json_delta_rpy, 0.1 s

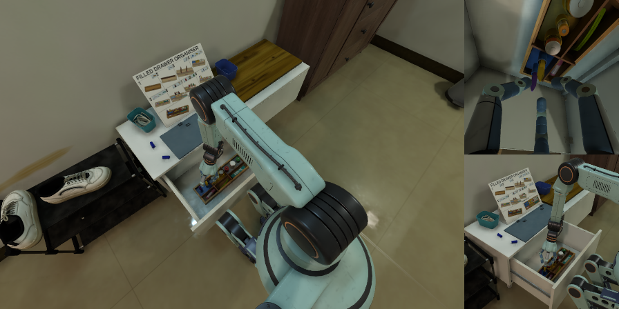R 408 47 119, -9 40 -91, -99 7 13, 38, tips 0 -27 147, 23 14 147, -23 13 147. Base. Camera 71 167 1048, 34 -32 -89, -68 -73 0

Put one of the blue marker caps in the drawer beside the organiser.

{"arm": {"position": {"x": -2.2, "y": 0.1, "z": 14.6}, "rotation": {"roll": -0.3, "pitch": -3.3, "yaw": 7.6}, "grip": 0.28}}
